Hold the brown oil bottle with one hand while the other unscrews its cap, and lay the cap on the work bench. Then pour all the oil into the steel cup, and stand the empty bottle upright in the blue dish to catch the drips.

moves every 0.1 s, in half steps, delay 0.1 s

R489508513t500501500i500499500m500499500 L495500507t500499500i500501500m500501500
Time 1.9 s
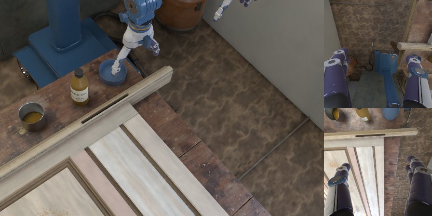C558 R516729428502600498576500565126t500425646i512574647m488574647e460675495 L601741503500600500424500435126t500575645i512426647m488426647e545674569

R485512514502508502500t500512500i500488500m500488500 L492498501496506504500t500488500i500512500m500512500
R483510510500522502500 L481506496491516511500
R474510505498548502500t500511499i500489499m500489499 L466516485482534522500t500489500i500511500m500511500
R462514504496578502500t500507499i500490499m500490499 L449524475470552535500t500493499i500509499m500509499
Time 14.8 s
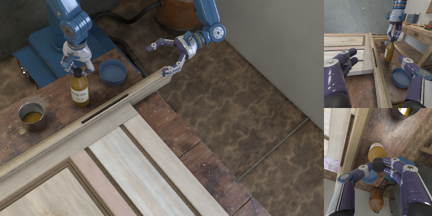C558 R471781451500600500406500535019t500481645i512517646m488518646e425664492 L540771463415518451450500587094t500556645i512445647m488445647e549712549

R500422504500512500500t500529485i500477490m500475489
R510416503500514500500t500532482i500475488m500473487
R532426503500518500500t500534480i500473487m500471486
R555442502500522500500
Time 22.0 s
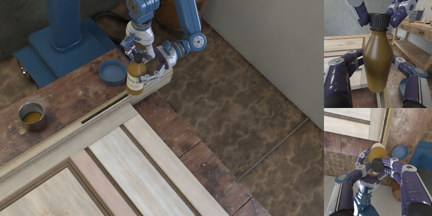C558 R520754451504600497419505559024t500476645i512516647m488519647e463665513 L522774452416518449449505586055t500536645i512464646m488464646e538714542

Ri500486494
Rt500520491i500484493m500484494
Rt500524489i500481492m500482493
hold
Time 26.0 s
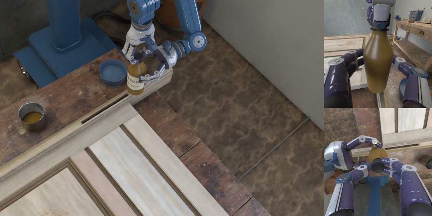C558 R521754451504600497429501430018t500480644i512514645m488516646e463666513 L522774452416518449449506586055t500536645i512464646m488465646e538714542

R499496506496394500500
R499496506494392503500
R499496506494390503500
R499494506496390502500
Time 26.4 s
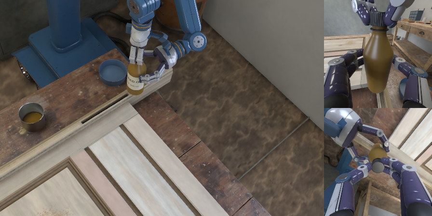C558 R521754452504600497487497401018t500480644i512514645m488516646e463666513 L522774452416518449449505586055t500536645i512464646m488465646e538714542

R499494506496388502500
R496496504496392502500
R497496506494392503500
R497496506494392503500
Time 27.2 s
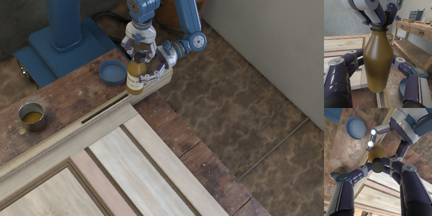C558 R521754452505600497599495485018t500480644i512514645m488516646e463665513 L522774452416518449449505586055t500536645i512464646m488465646e538714542

R497496506494390503500t500531483m500474487
R496494504494390503500
R496494504494390503500
R496496504494392503500
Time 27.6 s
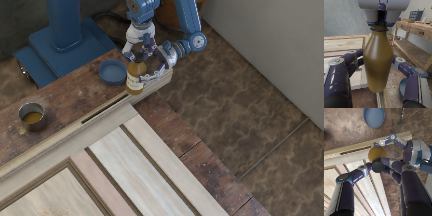C558 R521753452505600497575498566018t500480644i512514645m488516646e463665513 L522774452416518449449505586055t500536645i512464646m488465646e538714542

R496496504494392503500
R496496504494390505500
R496494502494390505500
R496496502494392503500
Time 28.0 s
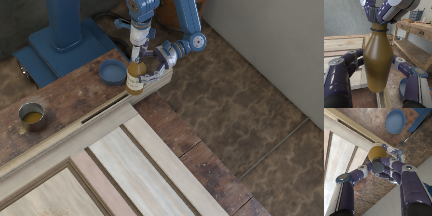C558 R521753452504600497506503600018t500480644i512514645m488516646e463665513 L522775452416518449449505586055t500536645i512464646m488465646e538714542

R496496504496412500500
R496494504496434500500
R496490504498462502500
R498488504
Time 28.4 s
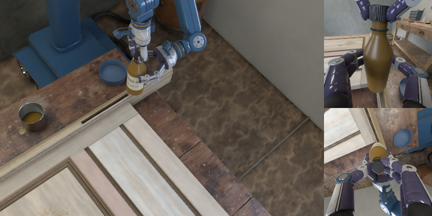C558 R520752452505600497460505592018t500480644i512514645m488516646e462665513 L522774452416518449449506586055t500536645i512464646m488465646e538714542

R498492504500498500500
hold
R496496504
hold
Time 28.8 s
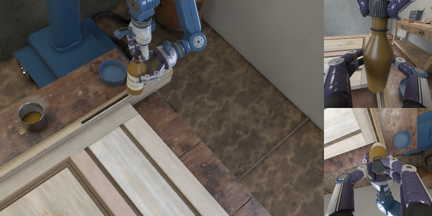C558 R520751452505600497458504591018t500480644i512514645m488516646e462665513 L522774452416518449449506586055t500536645i512464646m488465646e538714542

R496494504
R497480506
R492466501498502500500
R466476479498514502500
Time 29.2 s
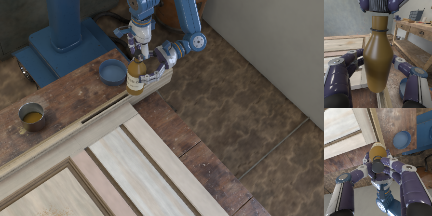C558 R520748451505600497458505591018t500480644i512514645m488516646e461664514 L522774452416518449449506586055t500536645i512464646m488465646e538714542

R433502457498528504500
R410536443499538506500
R403560440497542508500
R402578448497542508500
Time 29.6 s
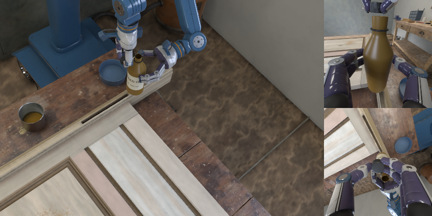C558 R507752442501600496477504597018t500480644i512514645m488516646e455663508 L522774452416518449449506586055t500536645i512464646m488465646e538714542

R403582458497540506500
R402590468497540506500
R403596474496538504500
R408600486498536502500
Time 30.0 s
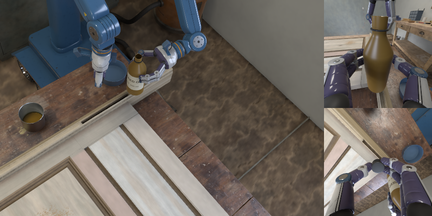C558 R488769434496600495505505600018t500480644i512514645m488516646e444666495 L522774452416518449449506586055t500536645i512464646m488465646e538714542

R411606497500534500500
R419610511500532498500
R424616520502532498500
R435620529504528496500
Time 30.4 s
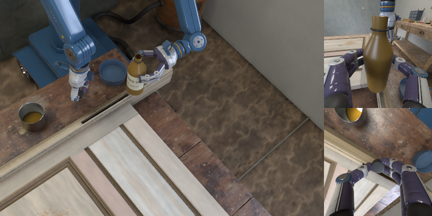C558 R470795434497600498531503595018t500480644i512514645m488516646e430677480 L522774452416518449449506586055t500536645i512464646m488465646e538714542

R447618532504524496500
R463612526502516496500
R479596514
R489570509
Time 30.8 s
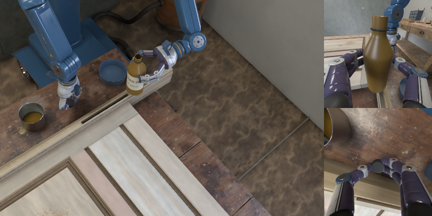C558 R464816438500600501541499591018t500480644i512514645m488516646e428687473 L522774452416518449449506586055t500536645i512464646m488465646e538714542

R493544507
R491522507
R490510505t500524489i500480491m500479491
R492502505t500508497i500493497m500493497
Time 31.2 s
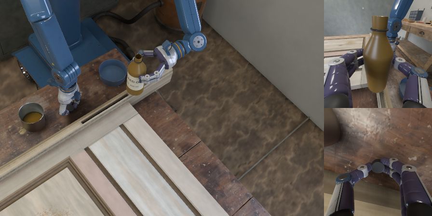C558 R463825439500600500541500591018t500480644i512514645m488516646e433694470 L522774452416518449449506586055t500536645i512464646m488465646e538714542

R492498505t500499500i500501500m500501500
Rt500497500i500503500m500503500
Rt500496500i500505500m500505500
Rt500488500i500516500m500513500
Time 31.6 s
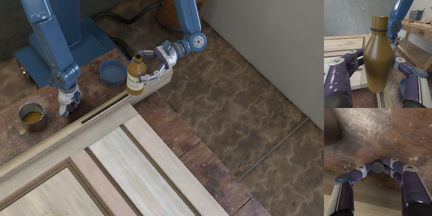C558 R463826439500600500541500591024t500477644i512517646m488519646e433695469 L522774452416518449449506586055t500536645i512464646m488465646e538714542

Rt500488501i500516500m500514500
Rt500494501i500511500m500509500
Rm500503500
Ri500500501
